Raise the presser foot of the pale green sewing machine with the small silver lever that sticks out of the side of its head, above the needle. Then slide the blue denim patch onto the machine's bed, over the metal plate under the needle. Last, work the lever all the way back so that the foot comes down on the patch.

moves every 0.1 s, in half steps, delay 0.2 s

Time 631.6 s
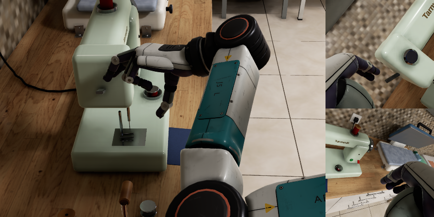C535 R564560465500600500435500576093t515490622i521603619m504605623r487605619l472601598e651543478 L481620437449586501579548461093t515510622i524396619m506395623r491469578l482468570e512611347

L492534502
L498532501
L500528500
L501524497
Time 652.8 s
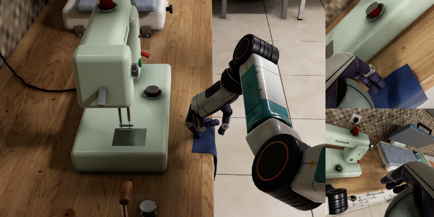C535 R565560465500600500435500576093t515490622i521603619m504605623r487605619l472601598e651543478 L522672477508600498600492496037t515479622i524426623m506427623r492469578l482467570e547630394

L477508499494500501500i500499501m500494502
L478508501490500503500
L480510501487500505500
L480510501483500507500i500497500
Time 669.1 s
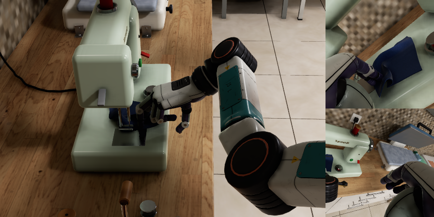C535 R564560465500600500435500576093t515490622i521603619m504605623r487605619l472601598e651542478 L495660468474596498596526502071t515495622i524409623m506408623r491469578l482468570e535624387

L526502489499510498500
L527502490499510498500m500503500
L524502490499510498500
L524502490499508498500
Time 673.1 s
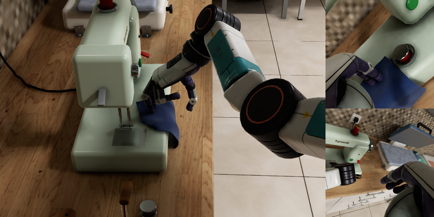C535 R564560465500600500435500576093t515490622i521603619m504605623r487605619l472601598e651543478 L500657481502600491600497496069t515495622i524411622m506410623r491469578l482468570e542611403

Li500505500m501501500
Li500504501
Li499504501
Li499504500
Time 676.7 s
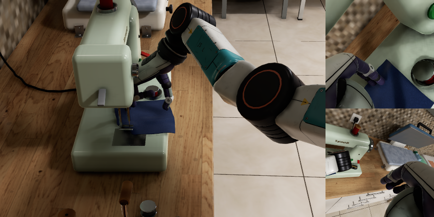C535 R564560465500600500435500576093t515490622i521603619m504605623r487605619l472601598e651543478 L487654481499599490600500490066t515495622i523419623m507410623r491469578l482468570e541605404

L536520517504488525500e531512515
L521524509505492518500e519506515
L507524505504496512500i500499500e514500509
L502520499e505500504
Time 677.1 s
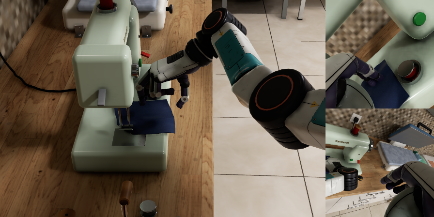C535 R564560465500600500435500576093t515490622i521603619m504605623r487605619l472601598e651543478 L496657485479598493598521501070t515495622i523411623m506409623r491469578l482468570e547609407

L501512493e492504493
L497506486500502500500e475512479
L496504480500506500500e465518469
L495502473499506498500e461520462
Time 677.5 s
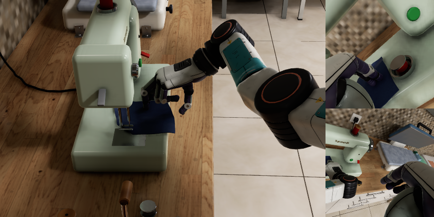C535 R564560465500600500435500576093t515490622i521603619m504605623r487605619l472601598e651543478 L496660485475597494597525502070t515495622i523409623m506409623r491469578l482468570e546610406

L496502471499506498500
L496502471499506498500i500502500
L497502472499508498500
L496502471499508498500
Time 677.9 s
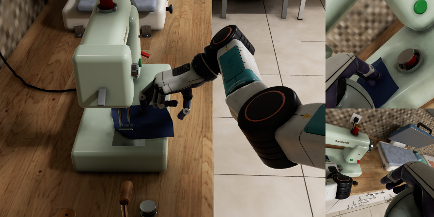C535 R564560465500600500435500576093t515490622i521603619m504605623r487605619l472601598e651543478 L496660480475597495597525498071t515495622i523409622m506409623r491469578l482468570e540613399

L496502471499506498500
L496502471499506498500i500502501
L496502471499508498500
L496502471499508498500m501501500e483518464
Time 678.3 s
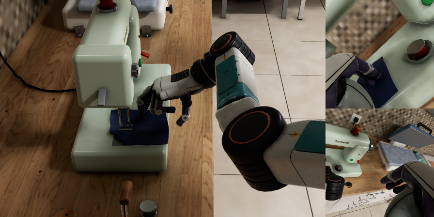C535 R564560465500600500435500576093t515490622i521603619m504605623r487605619l472601598e651543478 L495660475475597497597525493070t515495622i524410622m506409623r491469578l482468570e533617391

L497502472499506498500
L498502479499504498500
L498504483499504498500i500502500
Lm499500500
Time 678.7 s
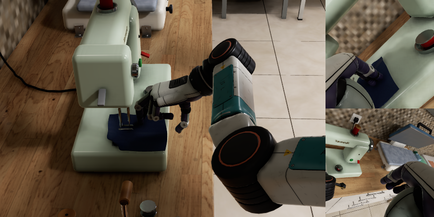C535 R564560465500600500435500576093t515490622i521603619m504605623r487605619l472601598e651542478 L494660469475597498596525488070t515495622i524410623m507410623r491469578l482468570e529620383

hold
Li500503501
hold
hold
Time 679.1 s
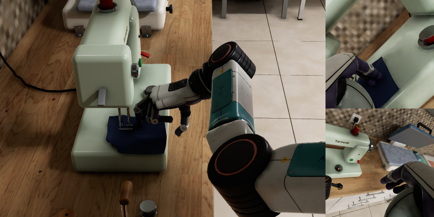C535 R564560465500600500435500576093t515490622i521603619m504605623r487605619l472601598e651543478 L494660467475597499596525486070t515495622i524409622m506410623r491469578l482468570e528620381

hold
L496502497i499503500
L494504497
L491504496
L491502496
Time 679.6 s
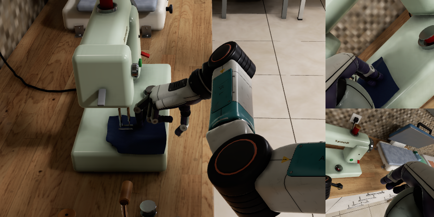C535 R564560465500600500435500576093t515490622i521603619m504605623r487605619l472601598e651543478 L493660467475597499596525486070t515495622i524411623m506410623r491469578l482468570e527620381

L494498497
L498492496i500501500
L507480496498498501500
L516468496496496502500i500499500
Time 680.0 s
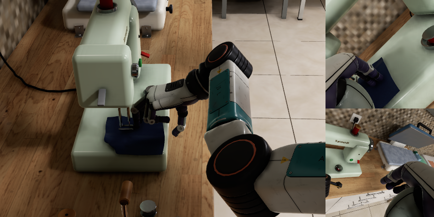C535 R564560465500600500435500576093t515490622i521603619m504605623r487605619l472601598e651543478 L492660467475597498596524486069t515495622i523412623m506410623r491469578l482468570e527620380

L530464493496492502500i500498500
L540468490494488501500
L536478492494490501500
L524486494495494503500
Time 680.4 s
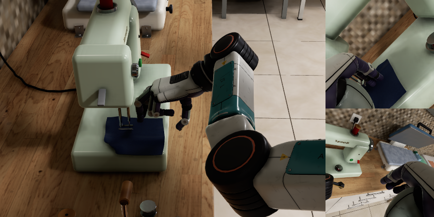C535 R564560465500600500435500576093t515490622i521603619m504605623r487605619l472601598e651542478 L497653465474597495596525490069t515495622i523411623m506410623r491469578l482468570e528619382

L512492496
L504496498
hold
hold
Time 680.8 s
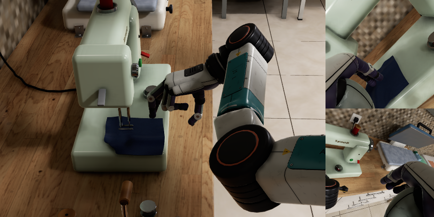C535 R564560465500600500435500576093t515490622i521603619m504605623r487605619l472601598e651542478 L501651464473596491596526493070t515495622i523410623m506410623r491469578l482468570e529618384

L501496493499502503500t500503500i500497500m500497500
L501492481501504506500t500501500i500498500m500499500
L500488466502508512500t500504500i500496499m500496500e475500461
L501482454501514520500t500507500i500494499m500493500
L500480448501516522500t500510500i500492498m500490500
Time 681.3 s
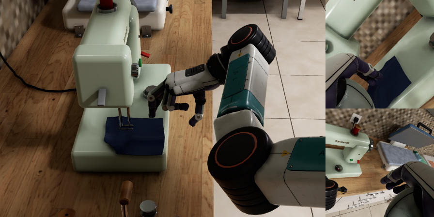C535 R564560465500600500435500576093t515490622i521603619m504605623r487605619l472601598e651543478 L501650461470595492595530491073t515496622i524408622m506408623r491469578l482468570e526619379

L495482444501516522500t500510500i500491497m500490500
L490486442501516522500
L484488440501516522500
L481488442501516522500
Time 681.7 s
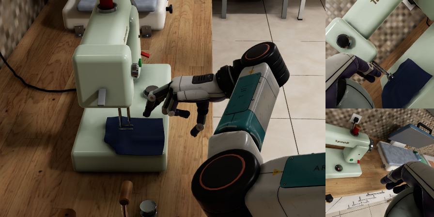C535 R564560465500600500435500576093t515490622i521603619m504605623r487605619l472601598e651543478 L500646450454589498587545480093t515507622i524398620m506397623r491469578l482468570e519618364

L483490448502514521500e477484431
L487492459501510515500
L491494475500506509500
L496498488
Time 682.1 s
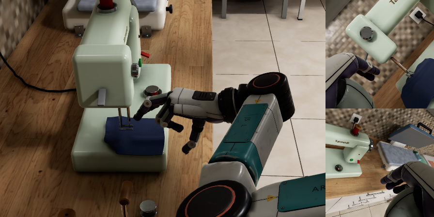C535 R564560465500600500435500576093t515490622i521603619m504605623r487605619l472601598e651543478 L496643439441581504577558472093t515509622i524396619m506396623r491469578l482468570e515617352

hold
hold
L491500500
L479502502
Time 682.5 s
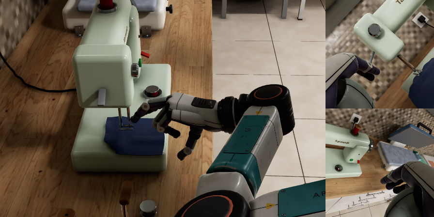C535 R564560465500600500435500576093t515490622i521603619m504605623r487605619l472601598e651543478 L495642436438578506574561470093t515509622i524396619m506396623r491469578l482468570e514615348

L460504506501500502500
L447506508
L438508508
L438506508
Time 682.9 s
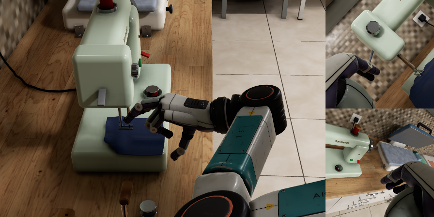C535 R564560465500600500435500576093t515490622i521603619m504605623r487605619l472601598e651543478 L490643437438578506573561470093t515509622i524396619m506396623r491469578l482468570e513615347

L449498507
L465488503
L482478500e493482499
L494470501
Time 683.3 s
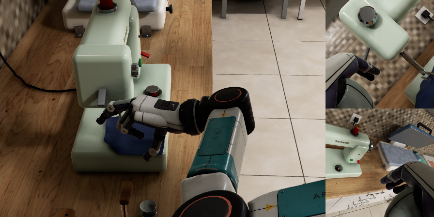C535 R564560465500600500435500576093t515490622i521603619m504605623r487605619l472601598e651543478 L477644439438578506573561470093t515509622i524396619m506396623r491469578l482468570e513614346

L500470500
L500472500
L501478502m502499500
L503486501
